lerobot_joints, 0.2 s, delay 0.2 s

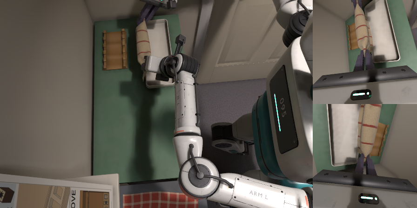R joints 81 80 -78 99 83 -64 -78, 540 -450 875, 49 7 -87, 86 12 50, 9. L joints 88 -9 -91 79 56 -62 6, 509 -240 876, 49 -43 -76, -86 -11 -50, 7. Torso joints 265. Base. Camera 426 236 1674, 4 -38 -92, -100 -4 -3
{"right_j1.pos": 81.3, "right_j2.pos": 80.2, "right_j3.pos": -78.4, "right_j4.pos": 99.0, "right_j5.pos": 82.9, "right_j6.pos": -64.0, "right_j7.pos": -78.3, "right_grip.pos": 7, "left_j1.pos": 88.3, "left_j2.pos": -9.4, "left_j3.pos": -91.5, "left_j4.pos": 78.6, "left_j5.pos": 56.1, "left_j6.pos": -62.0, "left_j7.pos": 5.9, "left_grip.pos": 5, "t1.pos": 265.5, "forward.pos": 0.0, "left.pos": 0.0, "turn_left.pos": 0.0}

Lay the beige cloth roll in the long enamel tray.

{"right_j1.pos": 81.2, "right_j2.pos": 80.4, "right_j3.pos": -78.3, "right_j4.pos": 98.5, "right_j5.pos": 83.0, "right_j6.pos": -63.6, "right_j7.pos": -78.9, "right_grip.pos": 6, "left_j1.pos": 88.1, "left_j2.pos": -10.1, "left_j3.pos": -91.6, "left_j4.pos": 77.7, "left_j5.pos": 55.4, "left_j6.pos": -61.6, "left_j7.pos": 5.9, "left_grip.pos": 3, "t1.pos": 265.5, "forward.pos": 0.2, "left.pos": 0.1, "turn_left.pos": 0.0}
